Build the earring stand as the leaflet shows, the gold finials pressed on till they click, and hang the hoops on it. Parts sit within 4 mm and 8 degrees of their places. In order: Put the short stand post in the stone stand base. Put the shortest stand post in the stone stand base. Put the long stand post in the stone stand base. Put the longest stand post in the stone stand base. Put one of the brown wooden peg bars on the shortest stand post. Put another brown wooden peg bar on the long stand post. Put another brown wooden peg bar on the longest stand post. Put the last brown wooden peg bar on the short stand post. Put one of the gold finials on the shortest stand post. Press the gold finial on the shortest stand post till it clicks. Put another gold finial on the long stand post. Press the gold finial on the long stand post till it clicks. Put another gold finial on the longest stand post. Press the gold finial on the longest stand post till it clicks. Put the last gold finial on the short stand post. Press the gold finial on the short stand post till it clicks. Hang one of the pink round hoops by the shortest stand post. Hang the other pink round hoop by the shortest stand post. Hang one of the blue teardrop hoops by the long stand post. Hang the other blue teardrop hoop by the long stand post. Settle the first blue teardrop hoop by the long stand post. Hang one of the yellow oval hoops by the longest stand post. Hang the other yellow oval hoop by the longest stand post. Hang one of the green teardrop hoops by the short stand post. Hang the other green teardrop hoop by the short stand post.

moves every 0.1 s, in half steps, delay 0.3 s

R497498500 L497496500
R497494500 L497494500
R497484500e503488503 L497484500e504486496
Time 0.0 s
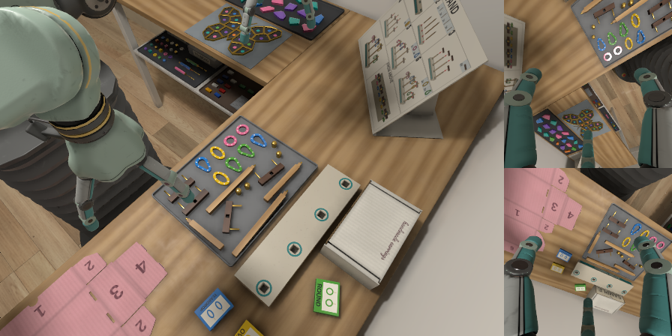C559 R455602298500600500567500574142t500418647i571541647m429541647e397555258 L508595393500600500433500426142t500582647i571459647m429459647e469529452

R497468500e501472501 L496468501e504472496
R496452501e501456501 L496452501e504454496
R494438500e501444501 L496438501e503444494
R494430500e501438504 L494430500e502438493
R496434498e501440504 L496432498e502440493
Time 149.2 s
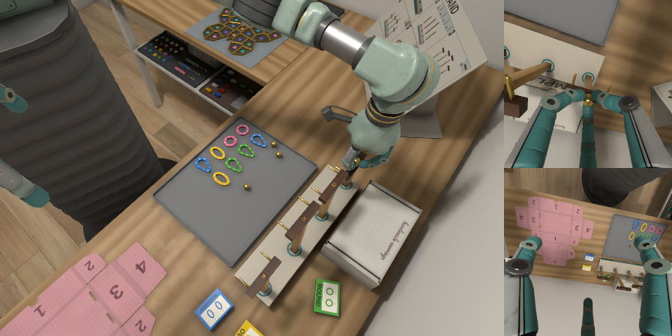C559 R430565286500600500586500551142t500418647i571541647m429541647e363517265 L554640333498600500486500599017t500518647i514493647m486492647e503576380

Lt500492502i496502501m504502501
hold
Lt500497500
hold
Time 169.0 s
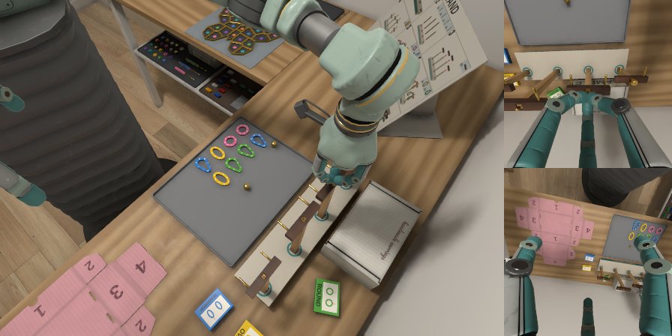C559 R429565286500600500586500551142t500418647i571541647m429541647e364517265 L536622313501600498520501598000t500506647i507496647m494496647e502574375

hold
hold
L494486503503500500500
L497472503
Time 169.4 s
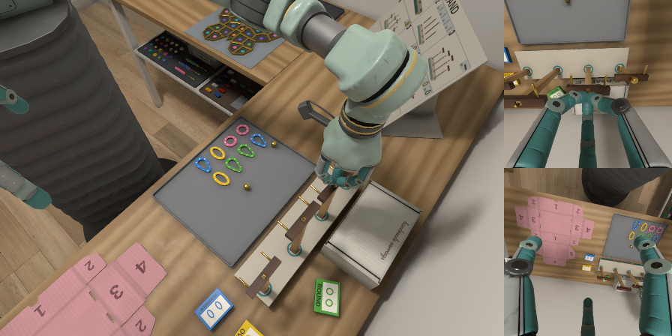C559 R430565286500600500586500551142t500418647i571541647m429541647e364517265 L537622312500600499521501598000t500506647i507496647m494496647e502573374

L497472500
Li490506494m510507494
L496490501t500491495i489506493m512507493
Lt500490495i488507493m513508493
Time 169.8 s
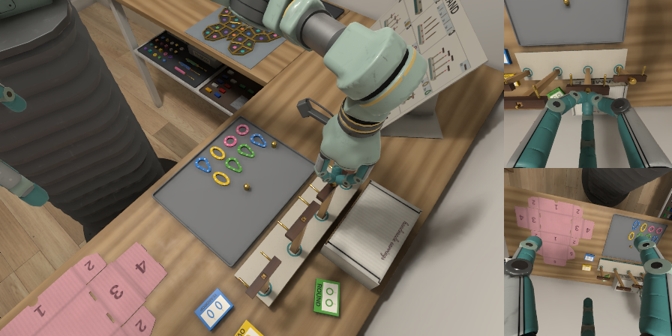C559 R430565286500600500586500551142t500418647i571541647m429541647e364517265 L537620313500600500521500598000t500506647i507496647m494496647e502572374

Li487508492m514509492
Lt500489494i486508491m515509491
Lt500488493i485509490m515510489
L491490502500502500500t500490494i487507491m513508491
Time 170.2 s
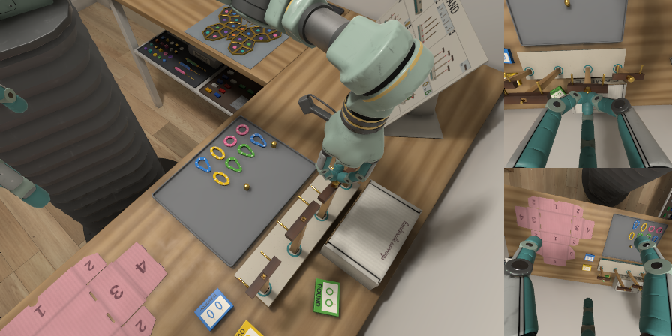C559 R430565286500600500586500551142t500418647i571541647m429541647e363517265 L537619313500600500521500598000t500506647i506496647m494496647e503571374

L484480506501502499500t500500497i497502495m503502495
L468478513501504499500t500511499i508495499m491495499
L447486522504508499500t500514500i511493500m488493500
L426508529503510500500m489493501
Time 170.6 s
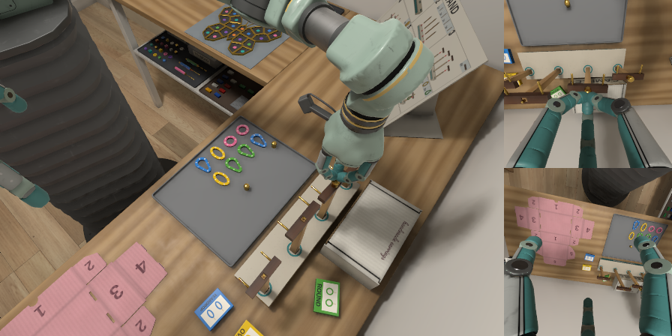C559 R430565286500600500586500551142t500418647i571541647m429541647e363517265 L537618313500600500521500598000t500506647i506497647m495496647e503571374

L413532536503510500500
L406552539501510501500
L405564541501510501500m499500500
L403572539500510503500t500499500
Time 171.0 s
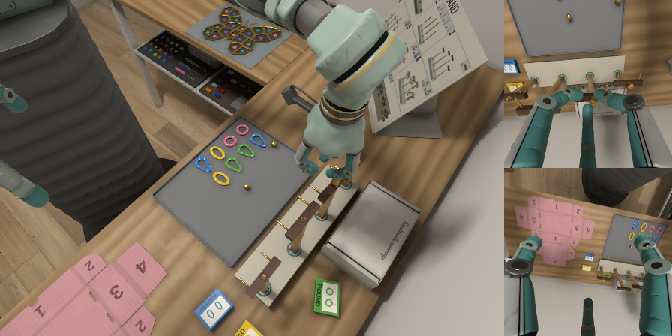C559 R430565286500600500586500551142t500418647i571541647m429541647e364517265 L528617316501600502525498597022t500520646i516491646m484490647e504571379

L406576539500510503500e481554547
L410580538500510503500
L413582538499512501500
L422584536499512501500
